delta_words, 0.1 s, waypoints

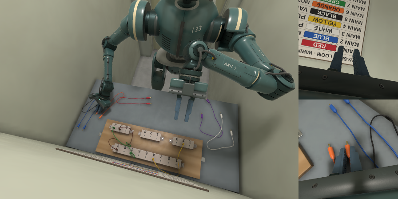R -405 890 350, -49 73 -48, -70 0 71, 10. L 78 456 152, -19 57 -80, 97 -1 -24, 22. Base. Camera 906, -6 90 43, 100 6 0

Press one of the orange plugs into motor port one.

R right 8 up 68 away 3 tipnear 7 cw 4 tipright 10 close 9 L right 0 tipaway 0 B500501500
